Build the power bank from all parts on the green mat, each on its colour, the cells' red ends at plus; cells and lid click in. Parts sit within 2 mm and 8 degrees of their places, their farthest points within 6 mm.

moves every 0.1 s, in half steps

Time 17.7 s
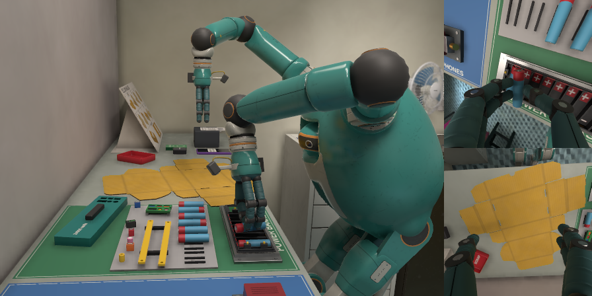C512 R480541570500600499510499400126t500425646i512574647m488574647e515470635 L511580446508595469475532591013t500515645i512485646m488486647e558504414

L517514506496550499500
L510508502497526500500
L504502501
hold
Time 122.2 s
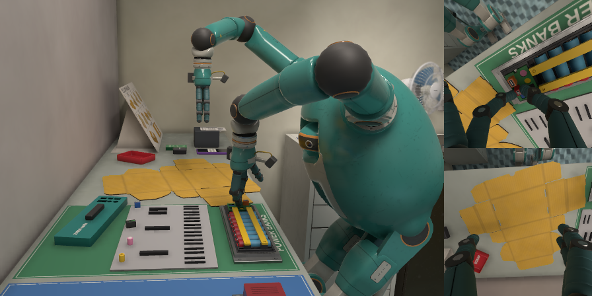C512 R480541570500600499510499400126t500425646i512574647m488574647e515470635 L509584491499599516455514412051t500511646i512394626m488491646e546501421

L499502501m500506498
L497504500m500508497
L497506500m500509496
L500506500
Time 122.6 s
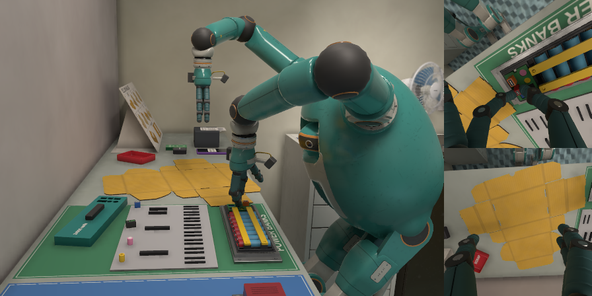C512 R480541570500600499510499400126t500425646i512574647m488574647e515470635 L509584491499599516454514412051t500511646i512394626m488491647e545502421

hold
hold
L500506500m500504498
L500508500m500506497
Lm500509496
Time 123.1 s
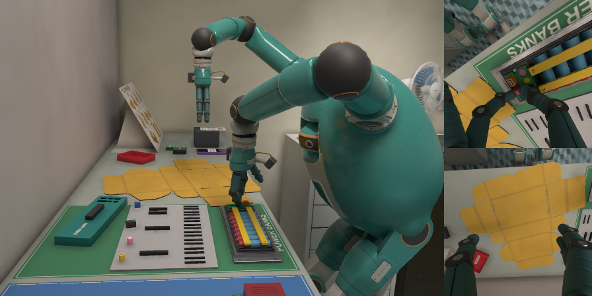C512 R480541570500600499510499400126t500425646i512574647m488574647e515470635 L509584491499599516454513412051t500510646i512394626m488490646e545502421

Lm500509496
hold
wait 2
L500500500500500500500
hold
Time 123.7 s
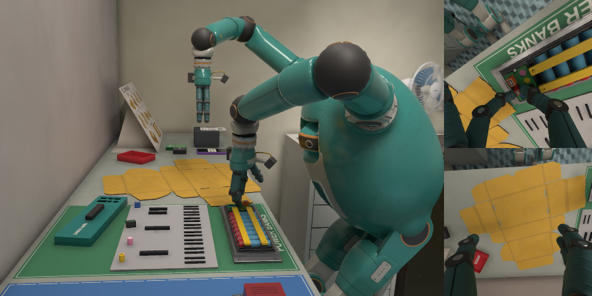C512 R480541570500600499510499400126t500425646i512574647m488574647e515470635 L509584491499599515454513412051t500510646i512394626m488491646e545502421

hold
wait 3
L500500497
L501502499493500498500
L500502503484500498500
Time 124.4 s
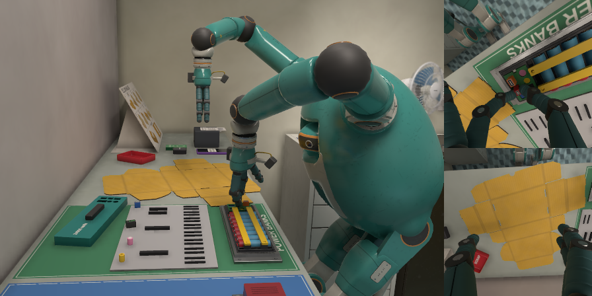C512 R480541570500600499510499400126t500425646i512574647m488574647e515470635 L509584491499599514454512412051t500510646i512394626m488491646e544502421

L499502504482500498500
L500502503483500497500
L500502503490500498500
hold
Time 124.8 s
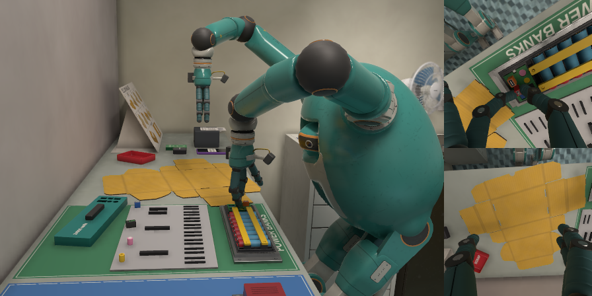C512 R480541570500600499510499400126t500425646i512574647m488574647e515470635 L509584491501600502454502411051t500511646i512394626m488491646e538501426

hold
Lt500506499m500496499
Lt500504499
Lt500505499
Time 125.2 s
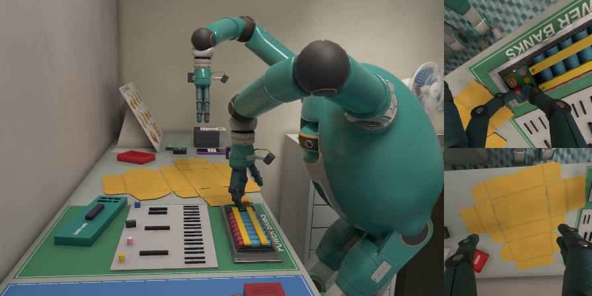C512 R480541570500600499510499400126t500425646i512574647m488574647e515470635 L509584491500600502454502411055t500514646i512394626m488490645e538501426

Lt500506500m500495500
Lt500502500m500496501
Lm500497502
Lt500498500m500499502
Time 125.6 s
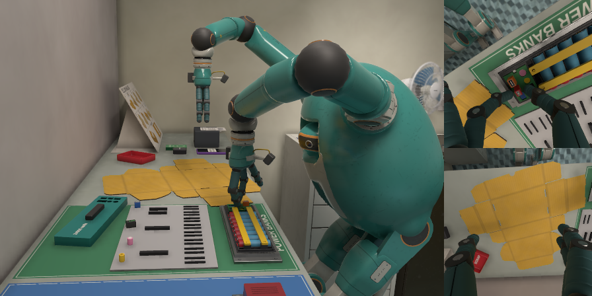C512 R480541570500600499510499400126t500425646i512574647m488574647e515470635 L509584491500600502454502411061t500518646i512394626m488484646e538501426

Lt500498500
Lm500501500
hold
Lt500499500
hold
Li500502502
L499494499
L499486499i500502502
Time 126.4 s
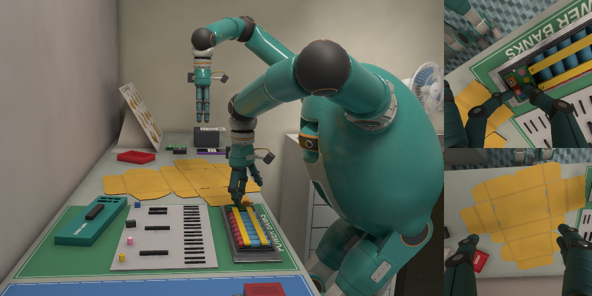C512 R480541570500600499510499400126t500425646i512574647m488574647e515470635 L509583491500600502454502411058t500516646i512395627m488485646e538501425

L499482499501500499500
L499482501506500497500
L500486511506498497500
L503494523504500496500
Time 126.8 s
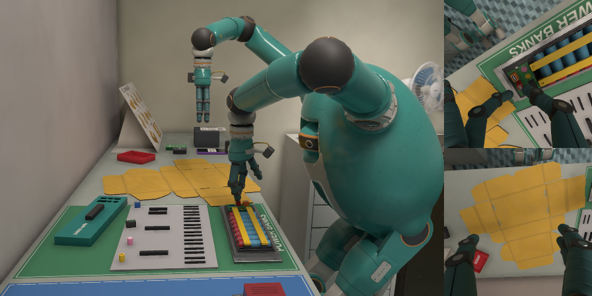C512 R480541570500600499510499400126t500425646i512574647m488574647e515470635 L509580493502600505455506411058t500516646i512396628m488485646e539500425

L504502521503500497500
L501506510
L501508501
L501510499
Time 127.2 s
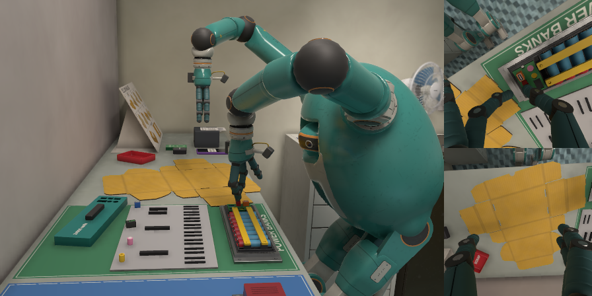C512 R480541570500600499510499400126t500425646i512574647m488574647e515470635 L509581495503600506455507411058t500516646i512396628m488485646e537500426

L501512499
L501514499
hold
Lt500504502
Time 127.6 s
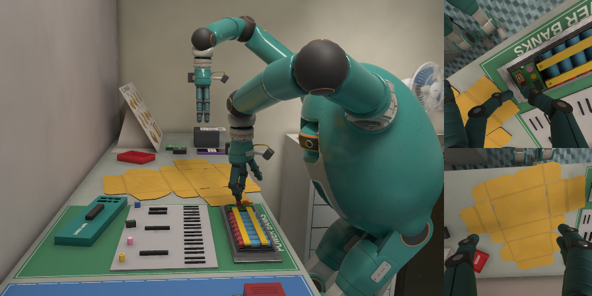C512 R480541570500600499510499400126t500425646i512574647m488574647e515470635 L509582495502600506455507411054t500512644i512396628m488485646e537501426

Lt500507503
Lt500510504
Lt500512504
L501500499t500513504
L497492497501500499500t500513504
L475490497501498499500t500509503
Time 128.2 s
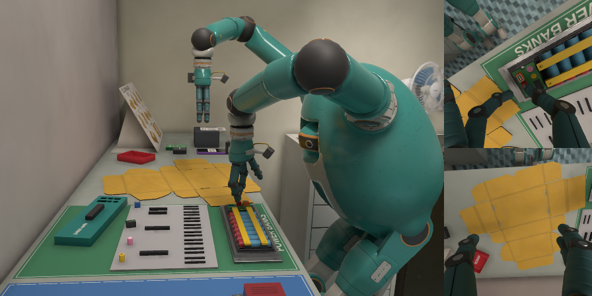C512 R480541570500600499510499400126t500425646i512574647m488574647e515470635 L509581495503600506455507411065t500522647i512396628m488485646e538500426

L448490501500496500500t500498500e483492514
L414494503501494501500t500492498e467498526
L388498503500490503500e456508535
L378500501499490501500t500494498e447510546
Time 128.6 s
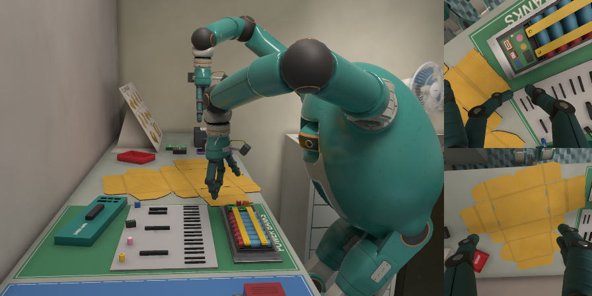C512 R480541570500600499510499400126t500425646i512574647m488574647e515470635 L491579495502600507459507409061t500519647i512396628m488485646e531501431

L377500500500490503500
L376500501500488503500
L378502501500490503500
L377504500499490504500
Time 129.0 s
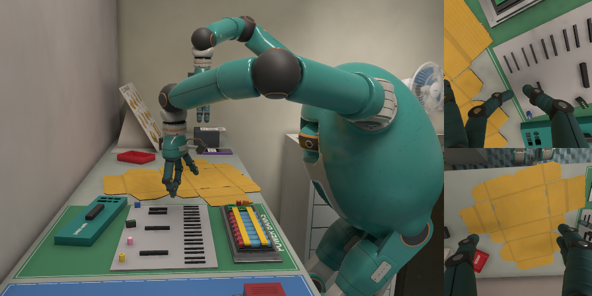C512 R480541570500600499510499400126t500425646i512574647m488574647e515470635 L464579496501600507466507406058t500516645i512396628m488485646e519505443

L383508500499490504500
L412518502500492503500
L445524501500494503500
L476518498
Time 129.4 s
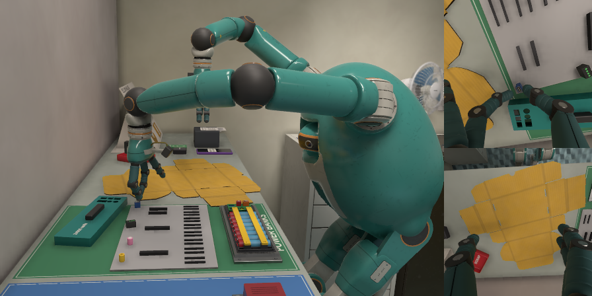C512 R480541570500600499510499400126t500425646i512574647m488574647e515470635 L445583496500600508472507404058t500516645i512396628m488485646e510512457

L493506498
hold
hold
L501506501499500501500i500498498
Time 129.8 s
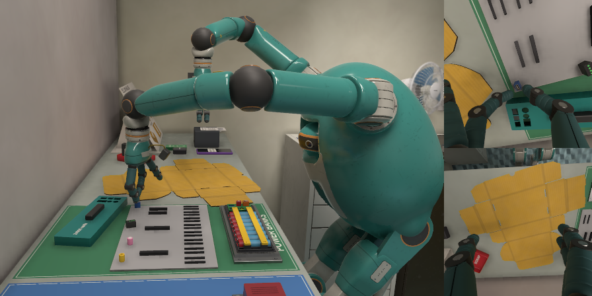C512 R480541570500600499510499400126t500425646i512574647m488574647e515470635 L444584496499600507473507404058t500516645i512396628m488485646e510513457

L501512501
L501516501
L500516500
L500512500
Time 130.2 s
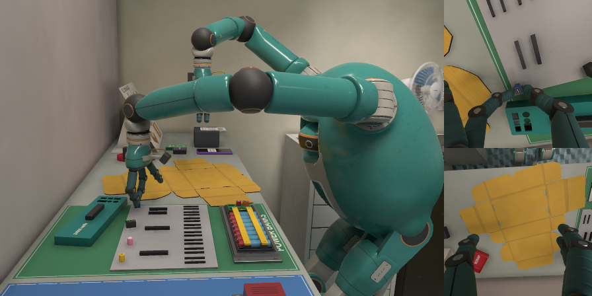C512 R480541570500600499510499400126t500425646i512574647m488574647e515470635 L444587496498600507472506404059t500516645i512395626m488485646e510514457

L500506500
L500502500
hold
hold
Lt500495500m500505500
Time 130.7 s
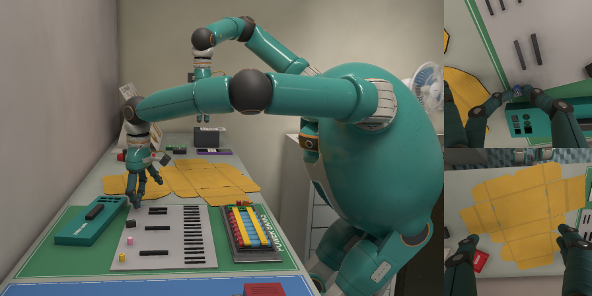C512 R480541570500600499510499400126t500425646i512574647m488574647e515470635 L444588496498600507472506404059t500516645i512394626m488485646e510514457

hold
Lm500505500
Lm500506499
Lt500498500m500507498
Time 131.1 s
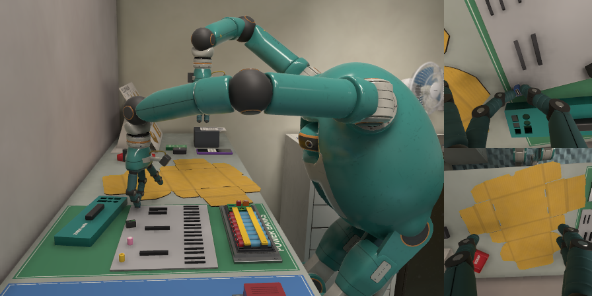C512 R480541570500600499510499400126t500425646i512574647m488574647e515470635 L444588496498600507472506404052t500512646i512394626m488490647e510514457

Lt500497500m500508498
Lt500495499m500508497
Lt500493497m500509497
Lm500509496
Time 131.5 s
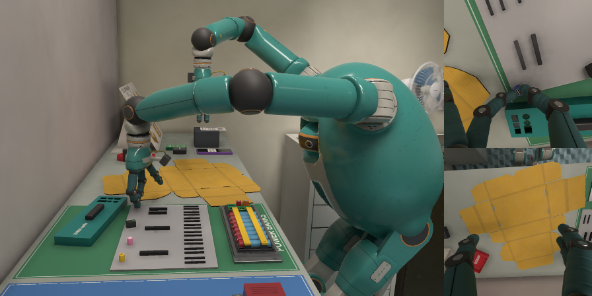C512 R480541570500600499510499400126t500425646i512574647m488574647e515470635 L444588496498600507472506404051t500511646i512394626m488492647e510514457

hold
hold
L500496500
L500492500
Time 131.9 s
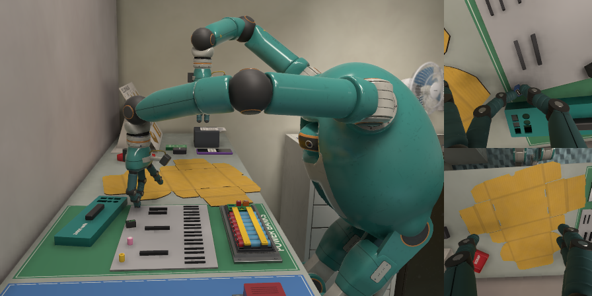C512 R480541570500600499510499400126t500425646i512574647m488574647e515470635 L444587496498600507472506404051t500511646i512394626m488492646e510514457

L500482500
L503476500
L514470500500502500500
L531470498500504500500
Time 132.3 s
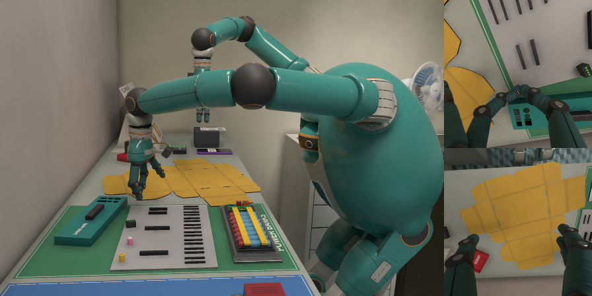C512 R480541570500600499510499400126t500425646i512574647m488574647e515470635 L446581496498600507471506404051t500511646i512394626m488492646e511511456

L565476495500506500500e533464448
L598486494499510499500e546462433
L612492491499512499500e550470431
L615498492500512497500e552478436
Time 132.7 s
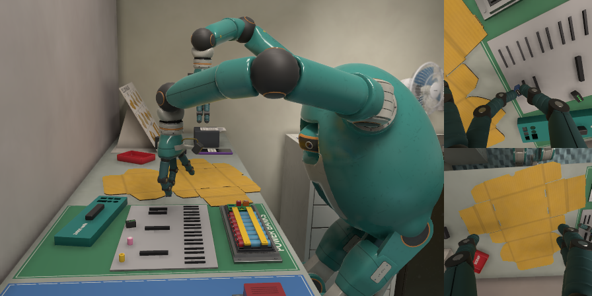C512 R480541570500600499510499400126t500425646i512574647m488574647e515471635 L467579494499600506464505407051t500511646i512394626m488492646e520504443

L612498494501512499500e556476443
L615502492500512497500
L615504492500512497500
L610500493499512499500
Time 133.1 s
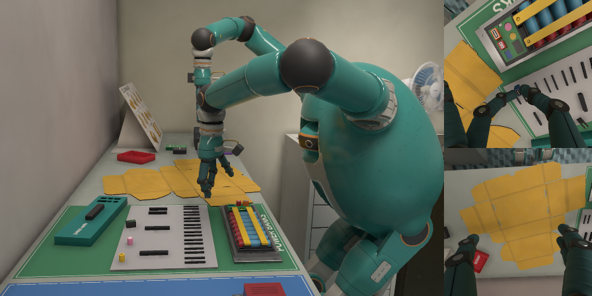C512 R480541570500600499510499400126t500425646i512574647m488574647e515470635 L492579492499600506456505410051t500511646i512394626m488492646e532500431

L588504495499510499500
L561506497501506499500
L531504498
hold
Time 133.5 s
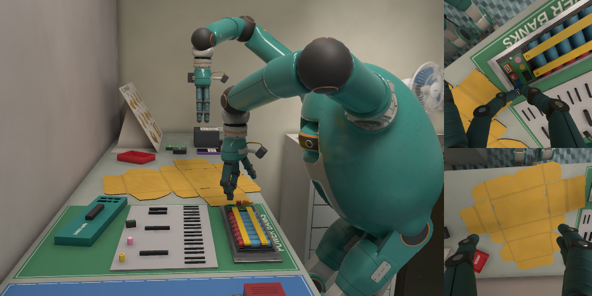C512 R480541570500600499510499400126t500425646i512574647m488574647e515470635 L504580492499600506453505412051t500511646i512394626m488492646e539500425

hold
L499500501499502499500
hold
L500500500500500500500
hold
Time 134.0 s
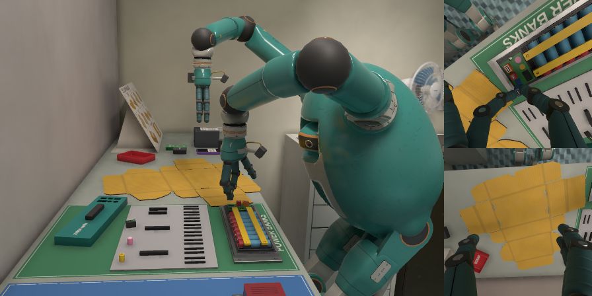C512 R480541570500600499510499400126t500425646i512574647m488574647e515470635 L504580492500600505452505412051t500511646i512394626m488492646e538500426

L504506499499500501500
L507510499499502504500
L504512499
L503514497
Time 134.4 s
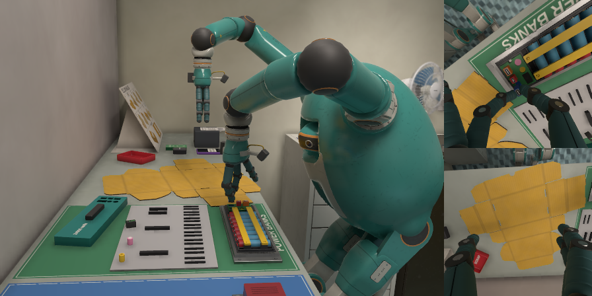C512 R480541570500600499510499400126t500425646i512574647m488574647e515470635 L505581491498600505451503413051t500511646i512394626m488492646e539500425

L501512499
L500506500
hold
hold
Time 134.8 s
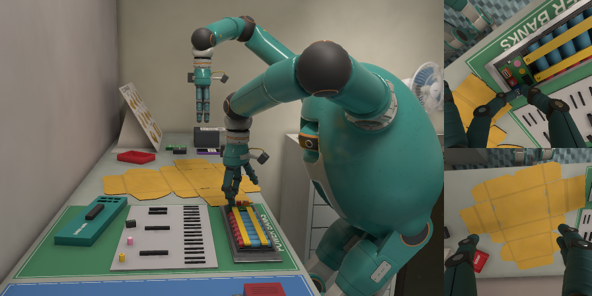C512 R480541570500600499510499400126t500425646i512574647m488574647e515470635 L505583491498600505451503413051t500511646i512394626m488492646e538501425

L500504500
L500506500
L499508501
L499508501
